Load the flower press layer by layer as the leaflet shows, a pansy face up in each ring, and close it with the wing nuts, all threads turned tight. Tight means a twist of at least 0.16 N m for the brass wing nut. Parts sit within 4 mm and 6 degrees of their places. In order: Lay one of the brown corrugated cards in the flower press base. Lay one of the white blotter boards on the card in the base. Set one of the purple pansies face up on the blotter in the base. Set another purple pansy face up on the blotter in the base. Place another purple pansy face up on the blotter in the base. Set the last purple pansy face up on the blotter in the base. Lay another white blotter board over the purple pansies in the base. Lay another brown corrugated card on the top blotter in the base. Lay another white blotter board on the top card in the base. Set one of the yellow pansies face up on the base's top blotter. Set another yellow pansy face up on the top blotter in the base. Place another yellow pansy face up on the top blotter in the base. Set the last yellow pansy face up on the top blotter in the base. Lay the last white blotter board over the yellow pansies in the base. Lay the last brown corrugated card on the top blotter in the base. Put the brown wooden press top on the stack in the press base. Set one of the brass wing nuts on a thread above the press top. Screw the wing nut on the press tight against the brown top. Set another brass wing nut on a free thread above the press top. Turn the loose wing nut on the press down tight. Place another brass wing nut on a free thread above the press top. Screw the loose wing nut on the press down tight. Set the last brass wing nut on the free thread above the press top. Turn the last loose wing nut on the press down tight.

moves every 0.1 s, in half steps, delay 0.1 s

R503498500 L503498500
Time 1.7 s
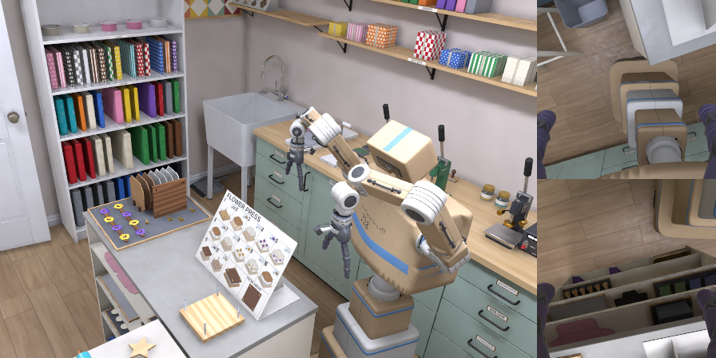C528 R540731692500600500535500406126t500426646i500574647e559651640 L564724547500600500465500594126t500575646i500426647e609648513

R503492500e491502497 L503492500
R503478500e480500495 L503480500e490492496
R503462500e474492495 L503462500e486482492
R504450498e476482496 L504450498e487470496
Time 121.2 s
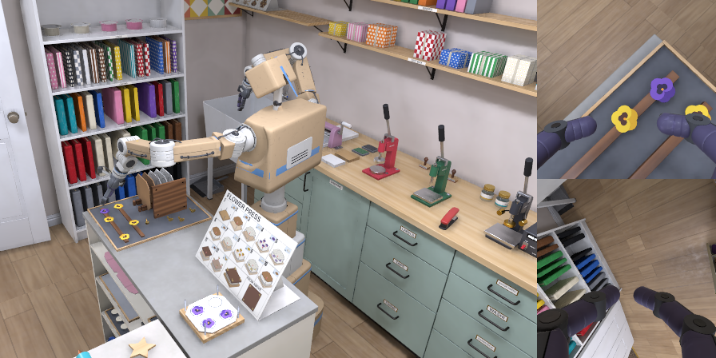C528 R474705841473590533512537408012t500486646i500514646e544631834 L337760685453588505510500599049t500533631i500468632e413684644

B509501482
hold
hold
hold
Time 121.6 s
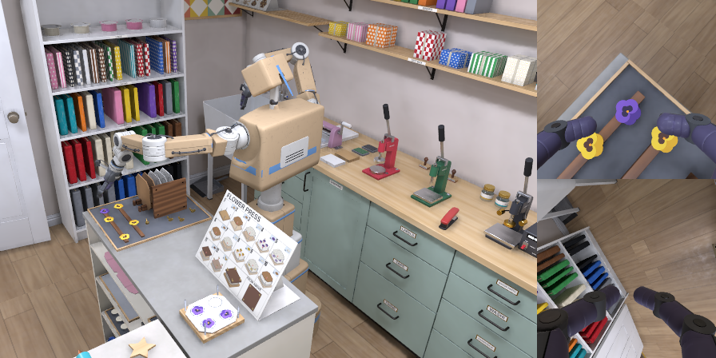C528 R477705844474590534508537407012t500486646i500514646e547631835 L333760695454588507515500599049t500533631i500468632e403684654

hold
R500500503
L503496500
hold
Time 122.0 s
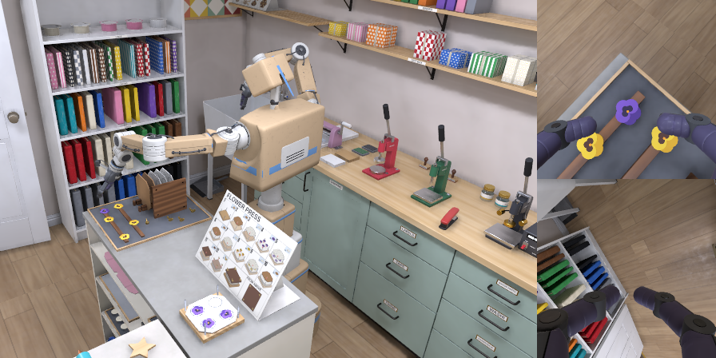C528 R476705845474591534508537407012t500486646i500514646e546631835 L332760695454588507515500599049t500533631i500468632e403684654

hold
hold
L501502501
L501508501
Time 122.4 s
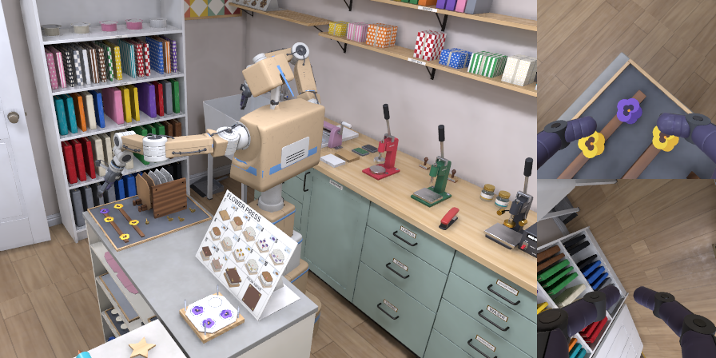C528 R476705845474590534508537407012t500486646i500514646e546631835 L333760695454588507515500599049t500533631i500468632e403684654

L501518501
L500528500
L499538501
L499546501
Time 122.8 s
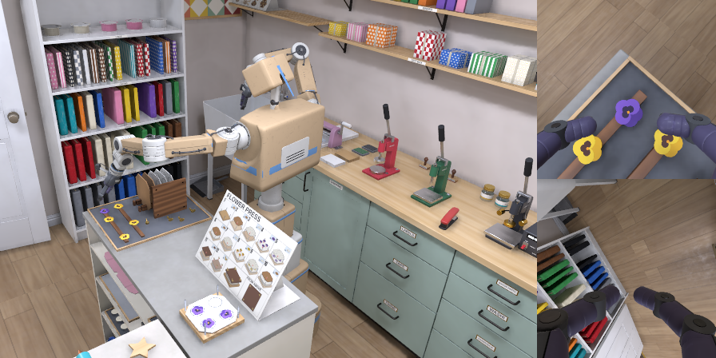C528 R476705845474590534508537407012t500486646i500514646e546631835 L332767695454588507515500599049t500533631i500468632e402686656

L497550503
L496550502
L499546501
L499540501
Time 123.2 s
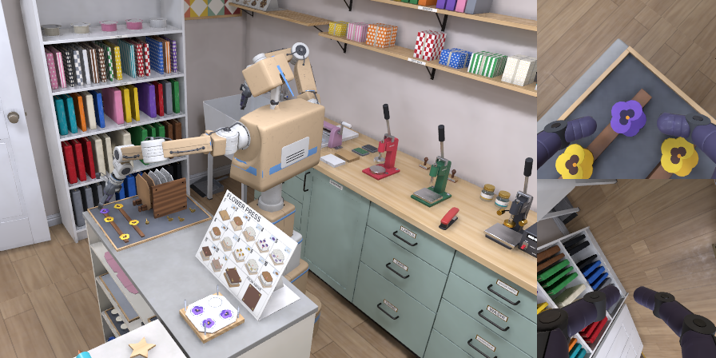C528 R476705845474590534508537407012t500486646i500514646e546631835 L330777696454589507515500599049t500533631i500468632e401688659

L499530501
L499522501
L501510501
L503502500
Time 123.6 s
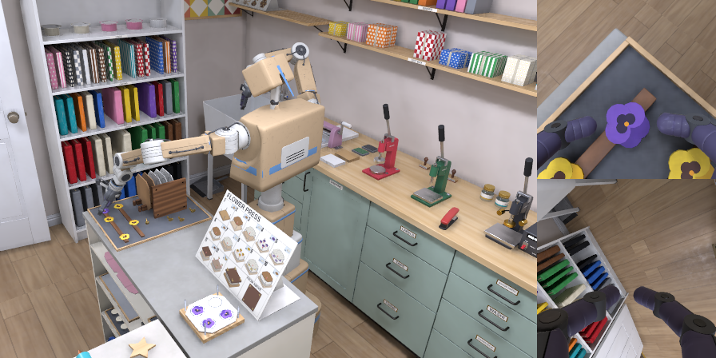C528 R476705845474590534508537407012t500486646i500514646e546631835 L330784696454588507515500599049t500533631i500468632e400692662

L503498500
hold
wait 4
L503496503
hold
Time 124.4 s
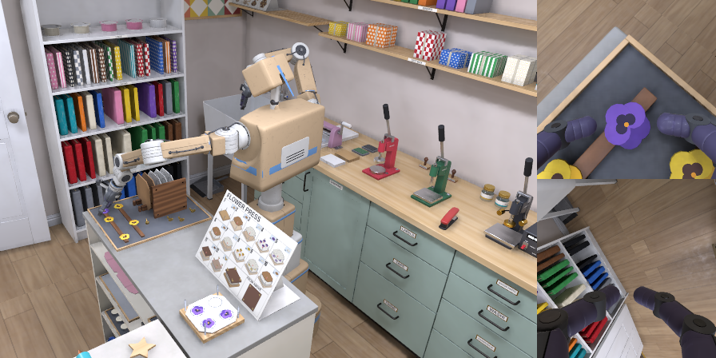C528 R476705845474590534508537407012t500486646i500514646e546631835 L330784696454588507515500599049t500533631i500468632e400692662

hold
hold
Lt500495499i500505499
hold
hold
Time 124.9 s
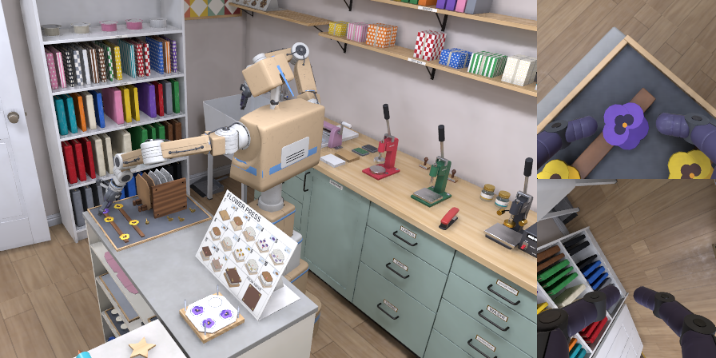C528 R476705845474590534508537407012t500486646i500514646e546631835 L330784696454588507515500599045t500531631i500469631e399692662

Lt500493500i500505500
Li500505500
Lt500495500i500505500
Li500505500
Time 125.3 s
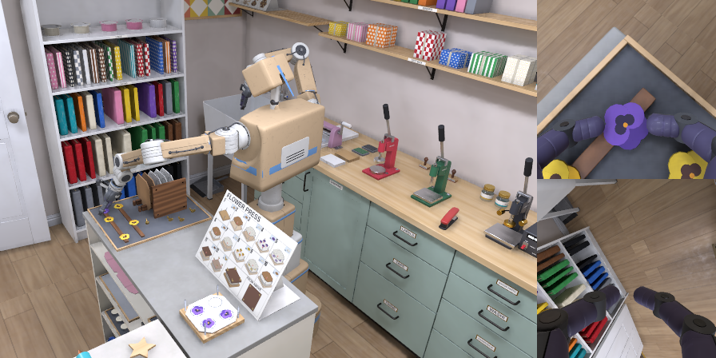C528 R476705845474590534508537407012t500486646i500514646e546631835 L330784696454588507515500599032t500524630i500475631e399692662

Lt500501499i500503499
Lt500499498i500506497
Lt500498498
L503494500t500495498i500506497
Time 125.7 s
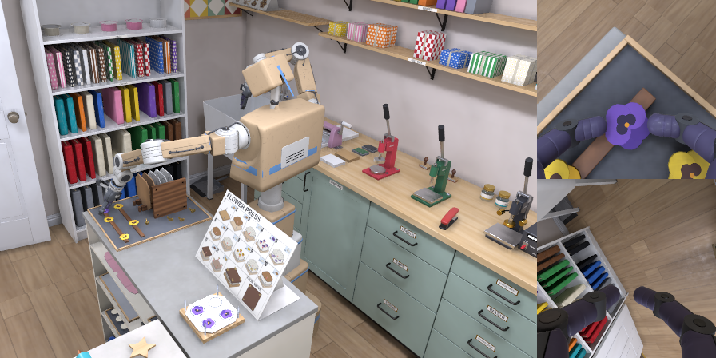C528 R476705845474590534508537407012t500486646i500514646e546631835 L330784696454588507515500599032t500525630i500477630e399692662

L503490500t500496499i500504499
L504480504t500497499i500503499
L507468515
L512452534500504500500t500498499
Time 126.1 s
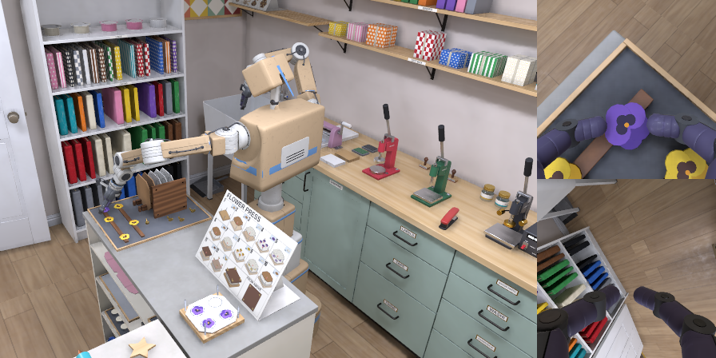C528 R476705845474590534508537407012t500486646i500514646e546631835 L330782697454588507515500599032t500525630i500476631e400691662

L518438553500506500500
L523426572500506500500
L526418589499508499500
L528412598499510499500t500497499i500505499e486460553
